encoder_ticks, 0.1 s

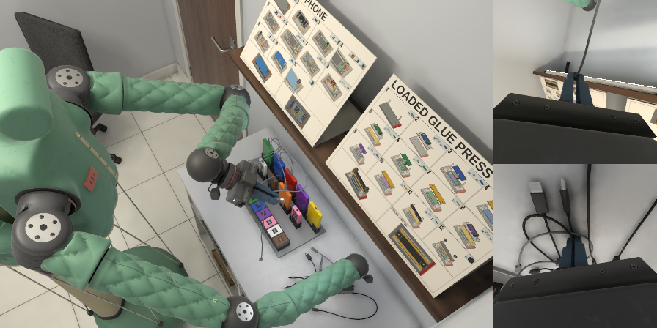R joints 65 24 -93 49 86 -76 27, 907 -250 14, -22 0 -98, -1 -100 0, 3. L joints 69 10 -62 124 21 -104 -118, 668 -178 634, 82 -28 -50, 32 95 0, 7. Torso joints 916. Base. Camera 578 -699 1625, 3 54 -84, 100 -9 -3
2783,2320,987,2609,3029,1187,2352,3,2837,2160,1339,3461,2289,864,709,7,916,0,0,2048

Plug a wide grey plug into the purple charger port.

2781,2317,987,2604,3031,1189,2349,0,2837,2160,1340,3460,2290,864,709,0,915,0,0,2048
